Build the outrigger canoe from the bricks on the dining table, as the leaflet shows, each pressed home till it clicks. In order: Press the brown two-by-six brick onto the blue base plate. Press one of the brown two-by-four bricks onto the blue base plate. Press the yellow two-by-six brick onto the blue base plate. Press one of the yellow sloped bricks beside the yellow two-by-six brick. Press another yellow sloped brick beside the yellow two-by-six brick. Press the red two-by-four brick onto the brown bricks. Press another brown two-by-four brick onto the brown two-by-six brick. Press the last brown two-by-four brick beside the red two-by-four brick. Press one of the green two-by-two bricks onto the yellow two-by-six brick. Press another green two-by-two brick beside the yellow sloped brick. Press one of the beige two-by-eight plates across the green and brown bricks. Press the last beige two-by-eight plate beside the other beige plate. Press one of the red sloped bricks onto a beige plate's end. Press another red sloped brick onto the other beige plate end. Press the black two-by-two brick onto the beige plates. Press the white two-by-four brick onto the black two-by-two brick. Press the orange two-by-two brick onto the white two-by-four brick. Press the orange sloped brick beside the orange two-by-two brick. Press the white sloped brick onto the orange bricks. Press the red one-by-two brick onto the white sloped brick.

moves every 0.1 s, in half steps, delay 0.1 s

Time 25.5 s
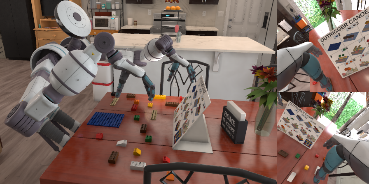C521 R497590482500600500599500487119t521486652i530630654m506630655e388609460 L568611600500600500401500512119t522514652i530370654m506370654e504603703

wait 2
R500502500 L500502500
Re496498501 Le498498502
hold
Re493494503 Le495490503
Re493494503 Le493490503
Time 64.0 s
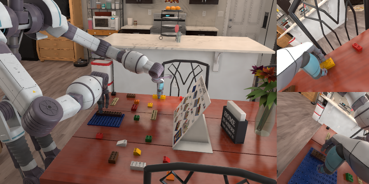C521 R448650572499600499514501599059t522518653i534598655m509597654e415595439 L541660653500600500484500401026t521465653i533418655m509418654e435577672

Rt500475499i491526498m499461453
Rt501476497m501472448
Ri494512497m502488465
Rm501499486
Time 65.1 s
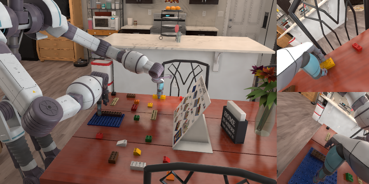C521 R448650572499600499514501599084t522487652i522629653m508554593e415595439 L541660653500600500484500401026t521465653i533418654m509418654e435577672

R503486493t499508502i499492502 L492478490500508500500
R509474483t499511502i499489502 L480456478500520500500e483468536
R527472454t500513501i500487501 L461444456500540498500e467452555
R542482426t500512500i500489500 L442454438500556500500e458446563
R560492395t500510500i500490500 L431466424500568502500
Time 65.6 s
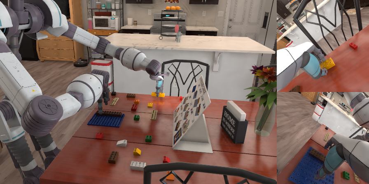C521 R450647570499600499514501599071t521495653i521620655m509554593e415592436 L539654651500600500475500403026t521465653i533418654m509418654e431572679

R569498379t500510500i500490500 L428476419500572502500
R577500372t500510500i500489500 L426488417498574502500
R576502374t500511500i500489500 L426496419498574502500
R574500374t500509500i500495500 L425502421498574502500
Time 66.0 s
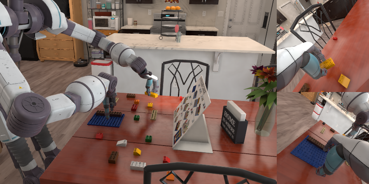C521 R463645545500600500514500599049t521510653i521605655m509554593e411584421 L523647633501600501429501429026t521465653i533418654m509418654e422562690

R574500374498502500500t500503500i500496500 L426502419496576501500
R575500372t500502500 L426500419496576501500
R577500372t500501500i500495500e484468465 L426500419496576501500
R577502372t500511499i501487499m500500497e487470471 L428500419498574502500
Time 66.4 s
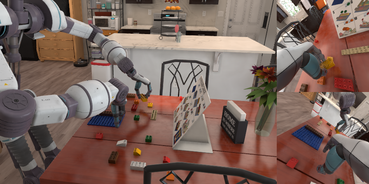C521 R478645520500600499515501599038t522517653i521598655m509554593e405578410 L508648617500600501403501475026t521465653i533418654m509418654e416553697

R574508374t500500499i500499500m500501500e492478478 L428502419498574502500
R571518379t500499500i500504500m500500501e494488489 L428502419498574502500
R566526388e501496496 L428502419496576501500
R552532416e503502505 L430498418496576501500
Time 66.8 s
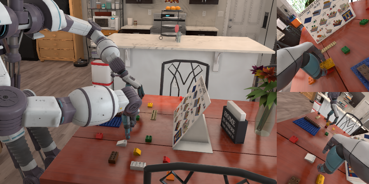C521 R493647494499600500515500599033t522520653i522594655m509555592e403573406 L493648601500600502403500526026t521465653i533418654m509418654e413548699

R532538447498502500500e503508507 L428502419498576502500
R515528476 L428498417498574502500
R505512493 L428498419498574502500
L428500417498576502500
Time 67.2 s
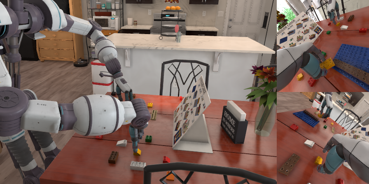C521 R500653481500600500515501599036t521519653i522597655m509554593e404574407 L478648585501600501429500571026t521465653i533418654m509418654e415548699

L430500418498576502500e544520472
L430502416497574504500
L432506418497574504500
L437516425499568504500
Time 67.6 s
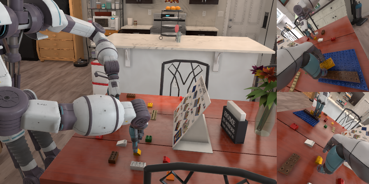C521 R500653481500600499515501599036t521519653i522597655m509554593e404574407 L465648570501600500468500595026t521465653i533418654m509418654e422552693

L447522437500556502500
L465532459500536502500
R500500500 L482536478500520502500
L493528493
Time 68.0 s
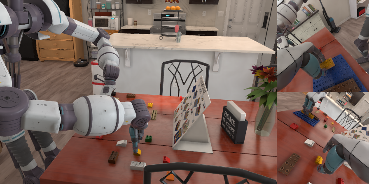C521 R500653481500600499516501599036t521519653i522597655m509554593e404574407 L453652556500600500513500599026t521465653i533418654m509418654e431561684

L500514498
L502506500
L500502500
hold
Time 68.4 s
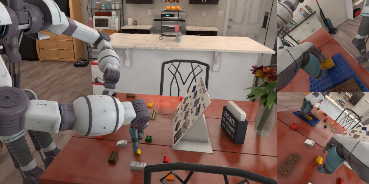C521 R500653481500600499516501599036t521519653i522597655m509554593e404574407 L452656555500600500516500599026t521465653i533418654m509418654e432564683

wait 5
L502498500
hold
hold
hold
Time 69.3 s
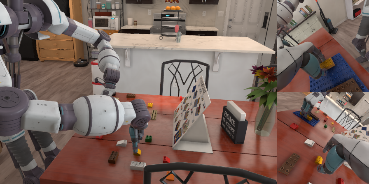C521 R500653481500600499516501599036t521519653i522597655m509554593e404574407 L452656555500600500516500599026t521465653i533418654m509418654e432564683

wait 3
R500514500502500500500t500504500i500497500 L500504500498498500500
R500528498t500508500i500493500 L500508500
R498536500t500511500i501490500 L500512498
R500526500t500511500i501489500 L503508494
R500514498t500510500i501489500 L503506494
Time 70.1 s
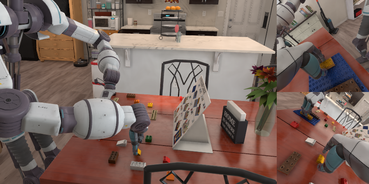C521 R500657481499600500515500599029t521524653i522593655m509554593e403577408 L452657555500600499515501599026t521465653i533418654m509418654e432564683

R500506498t500502500i500496500 L503506496
Rt500505499i501494499m500500499 L500506498
Rt501514496i502486496m500500496 Lt503479494i499511497m498510497
Rt502523493i504478493
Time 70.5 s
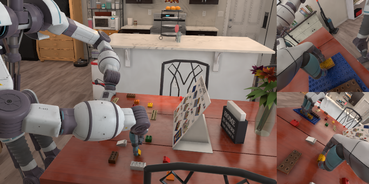C521 R500660480500600500516500599015t521533653i523583655m509554593e403578409 L452658554500600499515501599026t521465653i533419654m509418654e432565682

Rt502522493i503478493m500500496 L500504500
Rt502522493i503477493m500500496
Rm500500496
Rm500500496 L502502500
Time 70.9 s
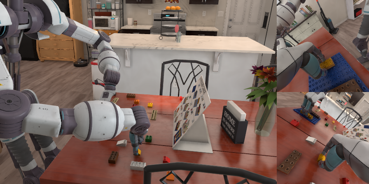C521 R500660480500600500516500599012t521535652i523581654m509554588e403578409 L452658554500600499515501599026t521465653i533419654m508419654e432565682

Rm500500496 L502502500500498502500
hold
Rt503522494m500500496
Lt501489497i500506498m500505498
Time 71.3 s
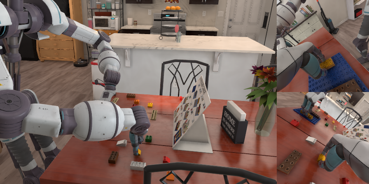C521 R500660480500600500516500599012t521535652i523581654m509554583e403578409 L452658554499600499515501599026t521465653i533419654m508418654e432565682

L500500500t500501500i500501500m500501500
Rm500501498 Li500499500m500499500
hold
L500490502t501500500i500499500m500499500
